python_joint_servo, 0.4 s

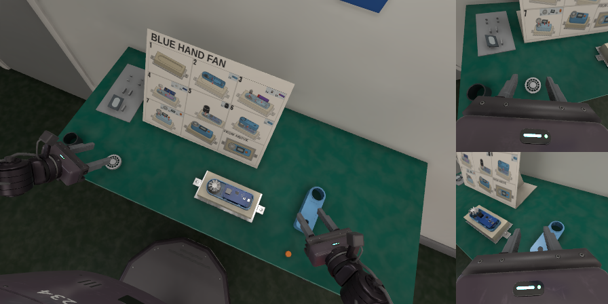R joints 44 99 -95 124 9 4 -117, 414 -291 119, 67 47 -57, 58 -82 0, 48. L joints 66 106 -125 132 10 -14 -117, 352 320 88, 68 -22 -70, -30 -95 0, 59. Torso joints 731. Base. Camera 227 -87 776, 38 9 -92, 38 -92 6
right.servo_j([0.776, 1.720, -1.661, 2.160, 0.153, 0.062, -2.039])
right.gripper.move(0.048)
left.servo_j([1.147, 1.846, -2.178, 2.306, 0.182, -0.248, -2.039])
left.gripper.move(0.059)
torso.move(0.731)
base.move(0.000, 0.000, 0.000)

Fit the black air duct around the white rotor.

right.servo_j([0.777, 1.720, -1.661, 2.160, 0.152, 0.061, -2.038])
left.servo_j([1.001, 1.898, -2.187, 2.180, 0.462, -0.189, -1.913])
